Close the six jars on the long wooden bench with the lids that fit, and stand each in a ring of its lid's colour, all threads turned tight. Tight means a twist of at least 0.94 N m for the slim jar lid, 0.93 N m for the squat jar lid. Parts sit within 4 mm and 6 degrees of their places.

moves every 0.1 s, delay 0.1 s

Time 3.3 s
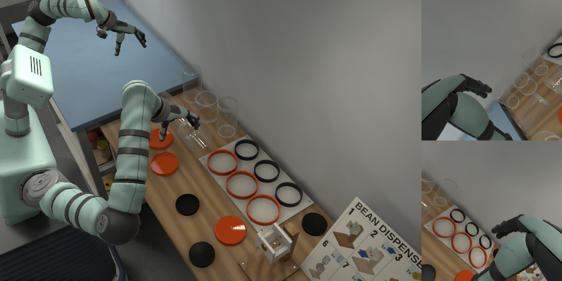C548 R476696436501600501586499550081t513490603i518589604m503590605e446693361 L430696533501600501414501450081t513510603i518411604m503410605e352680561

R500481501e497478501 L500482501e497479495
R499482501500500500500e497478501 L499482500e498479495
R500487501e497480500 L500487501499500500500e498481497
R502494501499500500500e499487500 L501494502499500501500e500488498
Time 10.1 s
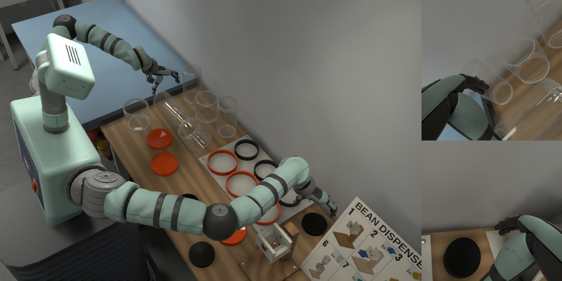C548 R580770419498600506593504465081t513482600i518596600m503597601e502713374 L453760556499600500421500439081t513518599i518404600m503403601e366698567

R507524499495509498500 L497521502
R501514500 L498512500
R498506500 L499504499
Le503499500
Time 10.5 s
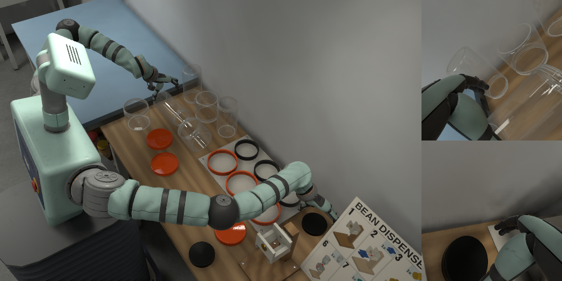C548 R584780419499600500589501454081t513482600i518596600m503597601e503719385 L452769557499600500422500438081t513518599i518404600m503403601e366702567

hold
hold
hold
hold
R499497499 L499497499
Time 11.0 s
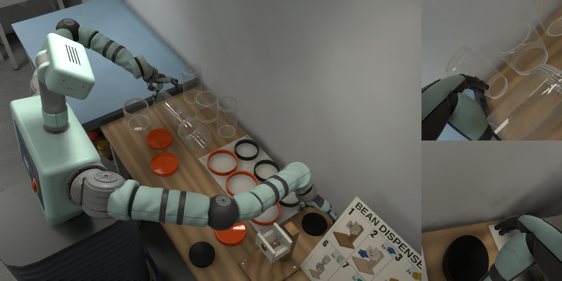C548 R584780419500600500589500455081t513482600i518596600m503597601e503720385 L452769557499600500422500438081t513518599i518404600m503403601e367702567

R498496499
R498496499 L498497499
hold
hold
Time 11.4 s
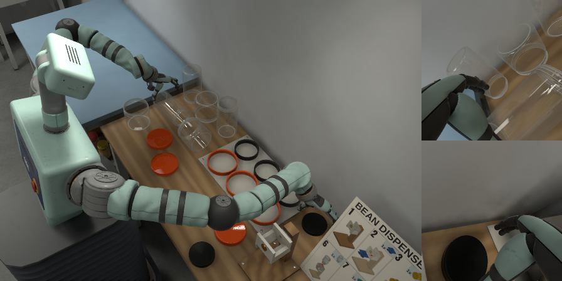C548 R584779418500600500589500455081t513482600i518596600m503597601e503719384 L452768557500600500422500438081t513518599i518404600m503403601e366702567

R498502500 L500504500
R498507499 L500511500
R499513499 L500520499
R499518499 L499527499500499499500
